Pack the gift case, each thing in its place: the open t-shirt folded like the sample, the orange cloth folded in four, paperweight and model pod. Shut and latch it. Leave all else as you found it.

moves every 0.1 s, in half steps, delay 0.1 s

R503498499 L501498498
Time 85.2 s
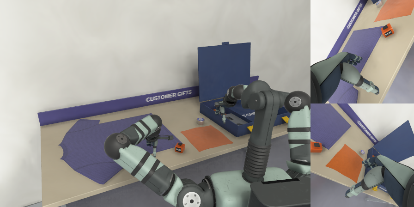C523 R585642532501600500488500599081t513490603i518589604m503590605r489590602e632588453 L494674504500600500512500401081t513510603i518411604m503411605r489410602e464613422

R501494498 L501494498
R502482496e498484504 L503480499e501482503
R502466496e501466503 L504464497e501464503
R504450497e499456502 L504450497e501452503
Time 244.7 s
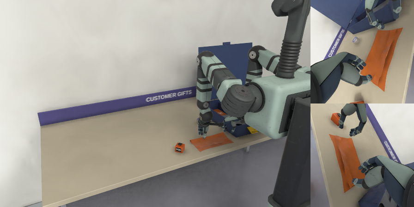C523 R608681564500600500421500562029t513518605i518560605m503560605r489560602e633563559 L569682551501600500494500400028t513481604i518440605m503440605r489440602e558563525

R489536526500532500500 L500536522502474501500e486542509
R489538521500532500500 L497538519502476501500e486548509
R490544515500526500500 L496544512500482500500
R494548511500518500500 L498548508500488500500
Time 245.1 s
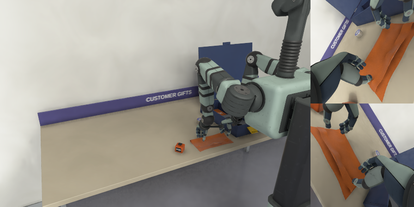C523 R605689570500600499438501578029t513518605i518560605m503560605r489560602e631571560 L568690556500600500512500401028t513481604i518440605m503440605r489440602e557571527

R499542506503510499500 L500544504499492502500
R500532504503506499500 L501534503
R500518500500504500500 L502518501502498501500
hold
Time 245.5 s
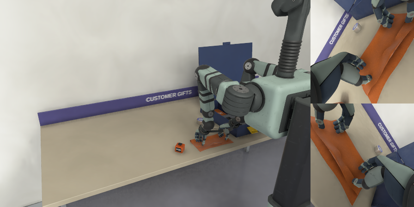C523 R605697571500600500444500583029t513518605i518560605m503560605r489560602e629580561 L568699557500600499517499401028t513481604i518440605m503440605r489440602e558581528

hold
L502498496500500500500
hold
hold
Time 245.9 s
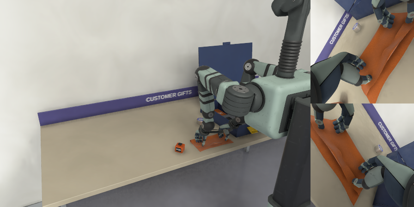C523 R605697571500600499444500583029t513518605i518560605m503560605r489560602e630581561 L568699557500600500517500401028t513481604i518440605m503440605r489440602e558582528

R500498500
R500496500
hold
hold
hold
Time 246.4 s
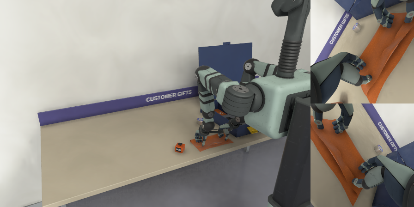C523 R605697571500600499444500583029t513518605i518560605m503560605r489560602e630581561 L568699557500600500517500401028t513481604i518440605m503440605r489440602e558582528

L500500500
R501500498
R501502498 L501502498
R501504498 L502502496
L501502498
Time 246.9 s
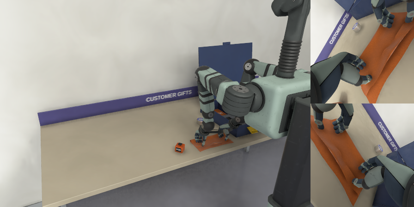C523 R605698571500600499444500583029t513518605i518560605m503560605r489560602e630581561 L568699557500600500517500401028t513481604i518440605m503440605r489440602e558582528

R501502498 L501502498
L501502498
R502502496 L501502498
L501502498
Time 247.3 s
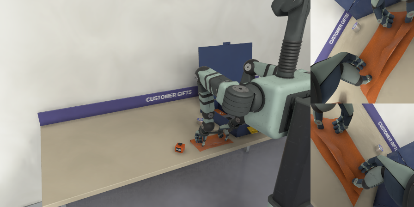C523 R605698572500600499444500583029t513518605i518560605m503560605r489560602e630582561 L568700558500600500517500401028t513481604i518440605m503440605r489440602e558583528

R501502498
hold
hold
Lt500500501m501500500
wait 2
R499500497 Lt500499500
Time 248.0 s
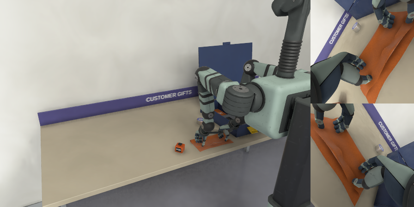C523 R605699571500600499444500583029t513518605i518560605m503560605r489560602e630582561 L568700558500600500517500401028t513481605i518440605m504440605r489440602e558583528

R499502497
R501502498 Lm499500500
R500502500
Rt500501500 L501500498
R501502498
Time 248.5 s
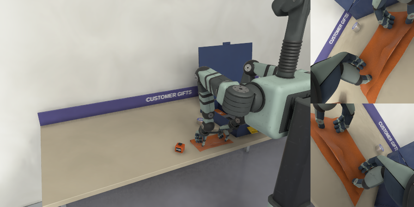C523 R604699571500600499444501583029t513518605i518559605m503560605r489560602e629583561 L568700557500600500517500401028t512481605i518440605m503440605r489440602e558583528

L501502498
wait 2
Rt500498500i500503500m500503500r500503500 Lt501502500i500498500m500498500r500498500
R502502496t500493500i500507500m500506500r500506500 L500502496t501507500i500495500m500494500r500494500
R505502496t500488500i500510501m500509501r500509500 L501500494t501512499i500491500m500491500r500491500
R505502494t500483499i500511500m500512500r500511500 L503502490t500517499i500489500m500489500r500489500
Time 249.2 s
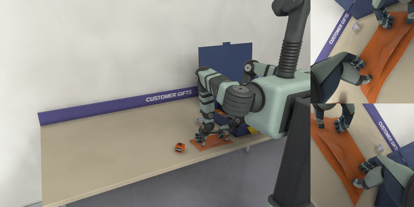C523 R605699571500600499444500583034t513517604i518563605m503563605r489564602e629583561 L568700557500600500517500401033t513482604i518437605m503437605r489437602e558583528

R506502492t500479499i500514500m500515500r500511500 L503502490t500520499i500488500m500489500r501489500
R505502491t500484499i500518499m500518500r500511500 L502500492t500520498i500487500m500487500r501489500
R504502493t500491500i499519498m501520499r500511500 L501500494t500513499i500485499m501484499r500489500
R504502493t500494500i499512499m501520498r501510500 L501502494t500505500i500485498m501482499r500491500
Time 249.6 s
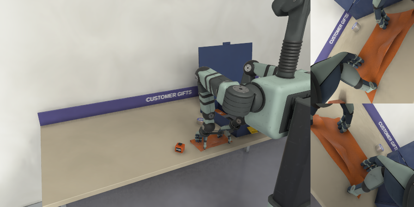C523 R605699570500600500444500583073t513496604i518581605m503580605r489578602e629583561 L569700556500600500517500401070t513505603i518422606m503424605r490423602e558583528

R504502493i500504499m501516497 L502502492t500501501i500494500m501483498r500492500
R504500493i500498501m500509498r500505500 L503500490t500500501i500498500m500488499r500494500
R504500493m500498501 L502500492t500501500
R505500491m499491503 L502500492m500503501
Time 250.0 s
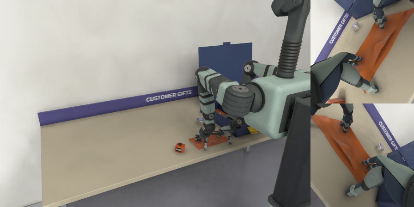C523 R606699569500600499444500583081t513491604i517588605m504598602r490587602e629583561 L569700554500600500517500401081t513509604i518413605m504404604r490413602e558583528

R505500491m499490503 L501502489m500508502
R505502491i501499500 L501502489
R506502492m500494501 L502502492i500498499m500505501
R506502492m500494501 L502502492m500505500
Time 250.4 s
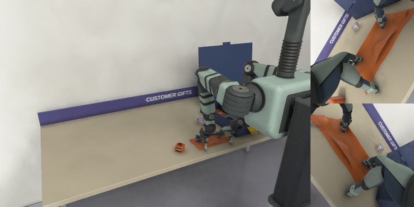C523 R607699568499600500444500583081t513491604i518587605m503592605r489588602e629584561 L569700553500600501517501401081t513509603i518415605m504409605r490412602e558583528

R505502491m500494501 L503502490i500497499m500505501
R505504491m500494501 L503502490i500496499
R505502491i499500500 L503504490m499504501
R506502492 L503504490
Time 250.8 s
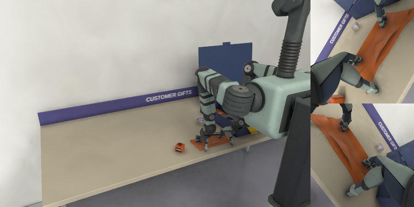C523 R608699567499600500444499583081t513492604i518587605m503589605r489588602e629584561 L569700552500600501517501401081t513509603i518413605m504411605r490412602e558583528

R505502491m500495501 L503502490i500501500
L501502494m500505501
Rm500496501
R502504496
hold
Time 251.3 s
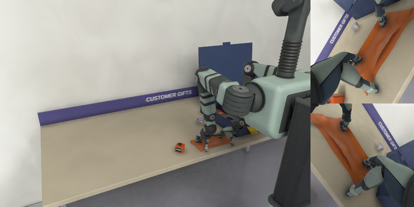C523 R608699566499600500444499583081t513492604i517587605m503587605r489588602e629584561 L569700551500600501517501401081t513509603i518413605m503412605r490412602e558583528

Rm500497501
Lm500504501
R502500496 L500500496
R502490496 L500490496
R501480498 L501480498m500504501
R501474498m500501500 L501472498m500500501
R502476496m500503499 L501474498m500497499
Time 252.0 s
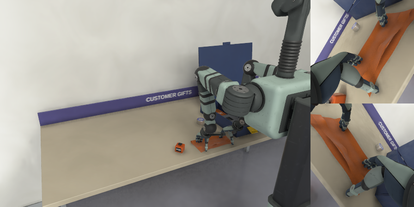C523 R608697566500600500444500583081t513492604i517587605m503584606r489588602e629582561 L569698551500600500517500401081t513509603i518413605m503416606r490412602e557581528

R501484498
hold
Rm500501500
hold
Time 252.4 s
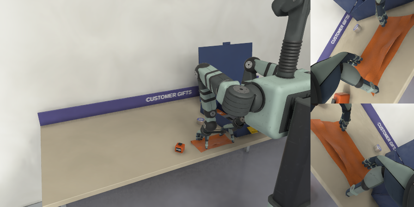C523 R608694566500600499444500583081t513492604i517587605m503587605r489588602e630579561 L569695551500600500517500401081t513509603i518413605m503413605r490412602e557578528

Rt500505501i500495501m500497500r500498500 L501498498t500494501i500505501m500503500r500502500
R501498498498502499500t500508501i500491501m500493500r500494500 L499496497498498499500t500490501i500508501m500507500r500505500
R502498501t500511500i500489500m500490500r500491500 L498496499496496500500t500488501i500511501m500510501r500509500
R501498503496504498500t500511500i500489500m500489500r500489500 L497498501494496499500t499488500i500511500m500511500r500510500
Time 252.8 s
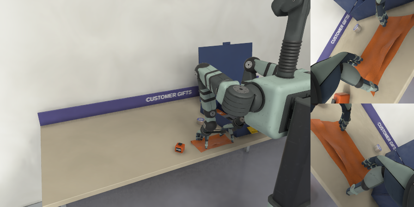C523 R608694566500600499444501583076t513496605i517583605m503585605r489586602e630579561 L569695551500600500518500402075t513504604i518417605m503416605r490414602e557578528

R503498504497504496500t500510500i500490500m500489500r500489500 L497498501496496500500t499489500i500511500m500511500r500511500
R501496503497504496500t500510500i500489500m500489500r500489500 L496496500496496498500t500488500i500510500m500511500r500511500
R502496501496504498500t500511500i500489500m500489500r500489500 L496496500496496498500t500488500i500510500m500511500r500511500
R502498501495504497500t500510500i500495500m500489500r500489500 L496498500496496500500t500495500i500506500m500511500r500511500
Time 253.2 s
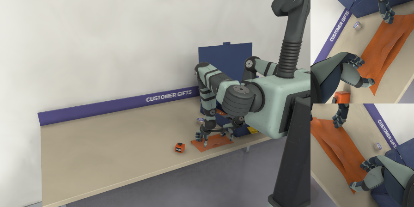C523 R609694567502600497447504584049t513508605i517569605m503571605r489572602e630578561 L569695551501600496520496402048t512490605i518431606m503429605r490428602e557577527

R502498501t500503500i500495500m500495500r500495500 L496498498496496500500t500497500i500505500m500505500r500505500
R503498504496502498500t500503500m500496500r500495500 L498498499494496499500t500500499m500500499r500505500
R503498504496504498500t500503499m500499500 L497496501494496499500t501491498i500507498m500501499
R501496503496504498500t499500500r500499500 L497496501496496500500t500499500i500502500m500502500
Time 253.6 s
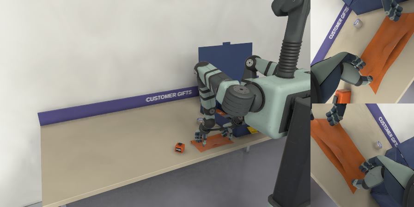C523 R609694567504600494449507585033t513516605i517561605m503562605r489563602e631576561 L567694551502600492523492403033t513484605i518438606m503438605r490437602e556576527

R502496501496504498500t500501500r500499500 L496496498496496498500t500498500i500503499m500500501
R502496501495504497500t501509498i500494499m500497499 L496498498496496498500t501490498i500506499m500503500
R501498503t500501500i501500500m500499500r501500500 L496498500496496500500t500501500i500499500m500501500
R501498503497502496500r501500500 L497498501496496500500
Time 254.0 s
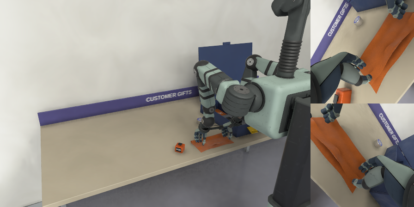C523 R609693568505599490451511587029t513519604i517559605m503561605r489561602e632575562 L567694551503599489526489404026t513479604i518443605m503439605r490439602e556575527

R504498502497504496500r500500499 L497496501496496500500
Ri500501500r499500500
hold
hold
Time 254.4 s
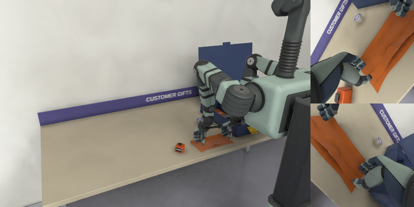C523 R610693569507599488454513588029t513519604i518560605m503560605r490561602e632575562 L566694552504599486528486405028t513481604i518440605m503440605r490439602e556574527

hold
R500504496 L502504496
R500508496 L502508496
R501514498 L501514498
R501516498 L501516498
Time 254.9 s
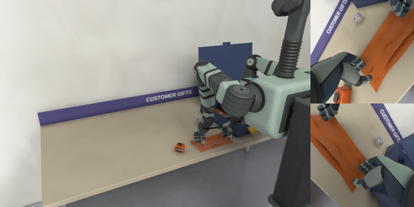C523 R609694568507599488454513588029t513518605i518560605m503560605r489561602e632576562 L566695551504599486528486405029t513482604i518440605m503440605r490439602e556575527

R502514496 L501514498
R502510496 L501510498
L501506498
hold
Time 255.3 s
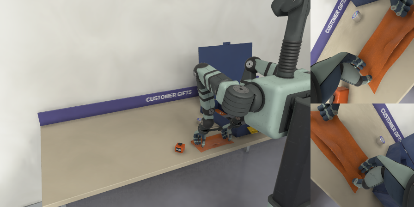C523 R610697568507599488453513587029t513518605i518560605m503560605r489561602e631579562 L566698551504599486528486405029t513482604i518440605m503440605r490439602e556578527

hold
hold
R502500496 L503500495
R504502493 L505500491
R505502487 L505500487
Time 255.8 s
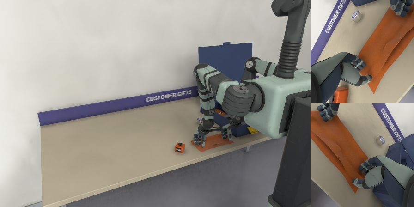C523 R610697568507599488454513588029t513518605i518560605m503560605r489561602e631579562 L566698551504599486528486405029t513482604i518440605m503440605r490439602e556578527

R507502483 L507500483
R507500481 L507500481
R507498483 L508500484
R507498483 L508500484
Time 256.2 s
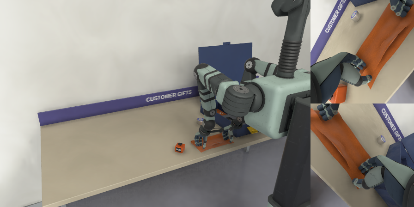C523 R611698565507599488453513587029t513518605i518560605m503560605r489561602e631580562 L567698548504599486528486405029t513482604i518440605m503440605r490439602e556579528

R507500483 L509500482
R506500480 L509498482
R506498480 L509498482
R507498481 L507500481
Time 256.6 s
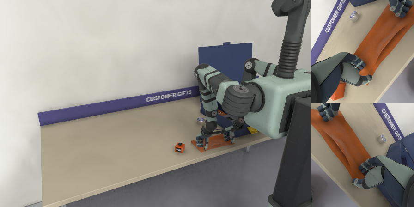C523 R612698562506599488453513588029t513518605i518560605m503560605r489561602e630580561 L569698545504599486528486405029t513482604i518440605m503440605r490439602e557579528

R507498481 L508500484
R506500485 L507500486
R504500488 L506498489
hold
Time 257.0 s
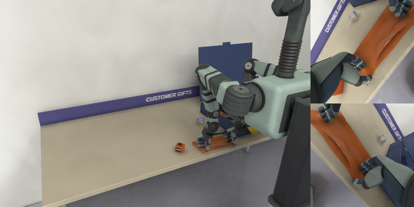C523 R613698559507599489453513587029t513518605i518560605m503560605r489561602e629581561 L571698542504599486528486405029t513482604i518440605m503440605r490439602e558580528

hold
hold
R502496496 L502498496
R503494495 L503494495
R505490491 L505490491
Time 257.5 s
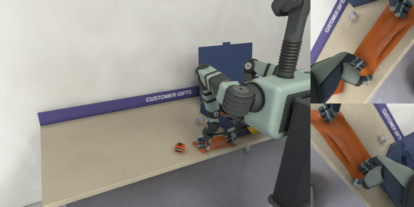C523 R613697558507599488453513587029t513518605i518560605m503560605r489561602e629581560 L571698541504599486528486405029t513482604i518440605m503440605r490439602e558580528

R504490488 L506490489
R504488488 L506490488
R505490487 L506490488
R507490486 L505490487
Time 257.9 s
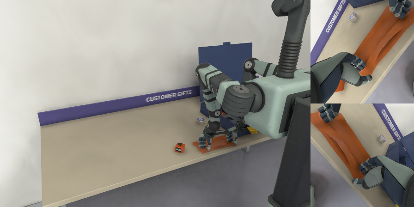C523 R614695556506599489453513588029t513518605i518560605m503560605r489561602e629580560 L572696539504599486528486405029t513482604i518440605m503440605r490439602e558578528

R507492486 L506492485
R506494485 L507494486
R506498485 L508498484
R507500483 L507500486
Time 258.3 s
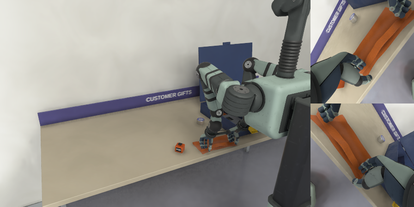C523 R615694554506599489453513588029t513518605i518560605m503560605r489561602e628579559 L573695537504599486528486405029t513482604i518440605m503440605r490439602e559577528

R507502483e510510507 L507500486
R507502483e516516513 L506502485
R507502486500500500500e516516513 L506504485
R507504486 L507504486
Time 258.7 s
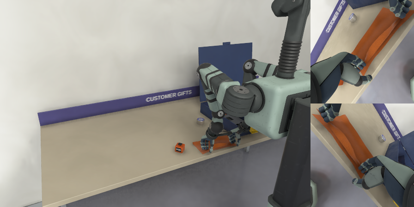C523 R617695551506599488453513587029t513518605i518560605m503560605r489561602e629581560 L574695534504599486528486405029t513482604i518440605m503440605r490439602e560578528

R507506486 L507506486
R504506488 L505506487
R503504490 L503504490
hold
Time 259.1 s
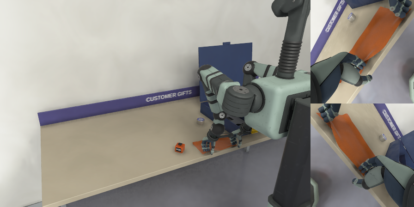C523 R618696549507599488453513587029t513518605i518560605m503560605r489561602e629584561 L575697532504599486528486405029t513482604i518440605m503440605r490439602e561581529

R502500496
hold
hold
R499490497502494501500i500501500m500501500 L502490501503506499500t500502500i500498500m500498500r500499500
R498480499504486502500t500498500i500503500m500503500r500502500 L501480503504514500500i500497500m500497500r500498500
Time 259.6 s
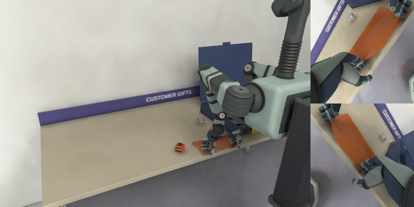C523 R618696548507599488453513587029t513518605i518560605m503560605r489561602e629585560 L575697532504599486528486405029t513482604i518440605m503440605r490439602e561581529

R496470500504476505500 L500472509508522502500
R496466500506470505500t500498500 L501468512508528502500m500499500
R494468499506466505500 L501470516507532499500
R493474501504468505500 L501476521507532499500
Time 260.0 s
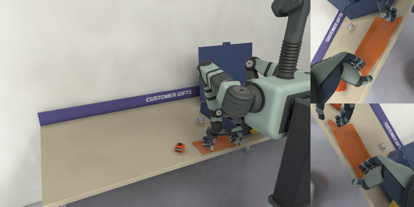C523 R617690549506600493437509577034t512517605i518563605m503563605r489563602e630579561 L575691534501600491511491401033t513483604i518437605m503437605r490437602e560575528

R491480500503468504500 L500480525505534498500
R488482501503468504500 L501484528503536499500
R487484500503468504500 L501484532504536497500
R485486499503468504500 L503486533504536497500
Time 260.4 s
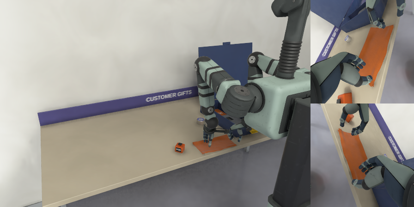C523 R615686549504600496421506561034t512516605i518563605m503563605r489563602e634572563 L575687540500600494487494401033t513483604i518437605m503437605r490437602e556570526

R484486501502468505500 L502486535504536497500
R484488501500470504500 L504486536503536499500
R484490501501468503500 L504488536504536500500
R482490500503468504500 L507492535504536500500
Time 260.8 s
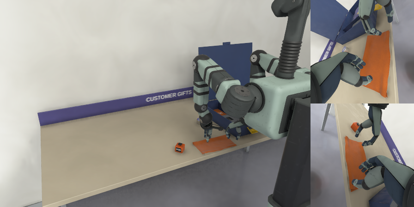C523 R611684549503600498409503542034t512516605i518563605m503563605r489563602e638570564 L575684548500600497462497408033t513483604i518437605m503437605r490437602e554567524

R481492497503468504500 L506494532504534497500
R480494499503470504500 L508494531502534496500
R480498499501468503500 L510496528503534499500
R479500498501468503500 L514500525502534501500
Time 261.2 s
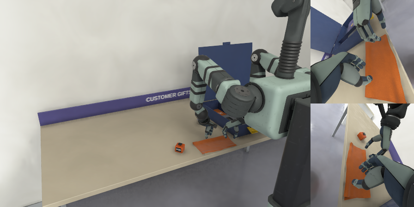C523 R607683550501600500402501520034t512516605i518563605m503563605r489563602e639569564 L577683555500600499440500420033t513483604i518437605m503437605r490437602e553568524

R479504498499466502500 L517506524500534500500
R477510497500466500500 L521510525500536500500
R472518497500466500500 L524516524500536500500
R471522496500466500500 L526520523501534498500
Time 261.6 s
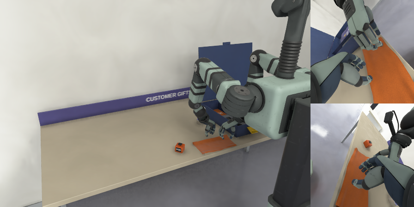C523 R602684549501600500400501495034t512516605i518563605m503563605r489563602e638570564 L580685561500600500421500438033t513483604i518437605m503437605r490437602e556571526

R471526496500466500500 L527526521500534500500
R471528494502468501500 L527528521500534500500
R476524494501474503500 L525524517500528500500
R481518497500480500500 L519518512500520500500
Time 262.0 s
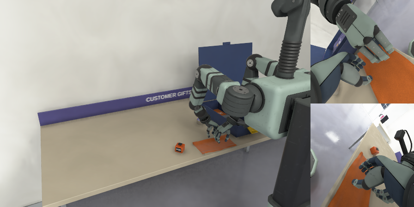C523 R596690549500600500404500472034t512516605i518563605m503563605r489563602e633575562 L586691566500600500409500460033t513483604i518437605m503437605r490437602e559580528

R490510497500490500500 L512508504500510500500
R497502496500496500500
hold
hold
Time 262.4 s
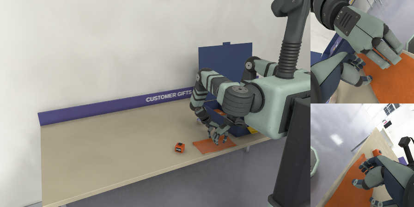C523 R594692549500600500406500465034t512516605i518563605m503563605r489563602e631578562 L588693567500600499406500466033t513483604i518437605m503437605r490437602e560585529

R500504500 L500504500
R500512500 L500512500
R503520499 L501520498
R502522501 L501522498
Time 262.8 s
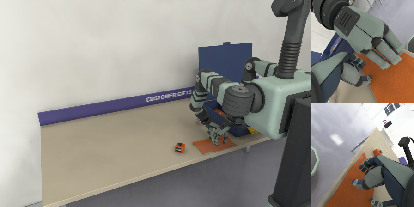C523 R594694549500600500406500465034t512516605i518563605m503563605r489563602e631579562 L588694567500600499406500466033t513483604i518437605m503437605r490437602e560586529

R500520500 L501520498
R501514498 L501514498
R501508498 L501508498
hold
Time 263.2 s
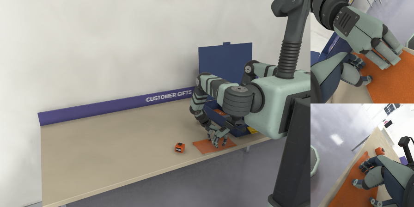C523 R594698549500600500406500465034t512516605i518563605m503563605r489563602e631583562 L588698567500600499406500466033t513483604i518437605m503437605r490437602e560590529

hold
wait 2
R501502498 L501502498
R501504498 L501504498
R501504498 L499504497
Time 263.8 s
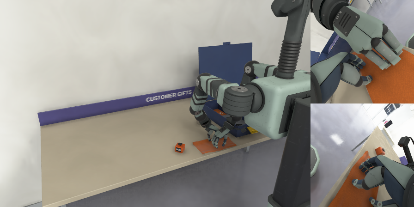C523 R594698549500600500406500465034t512516605i518563605m503563605r489563602e631584562 L588699567500600499406500466033t513483604i518437605m503437605r490437602e560591529

R501504498 L499504497
L501504498
R501504498 L501504498
R501504498
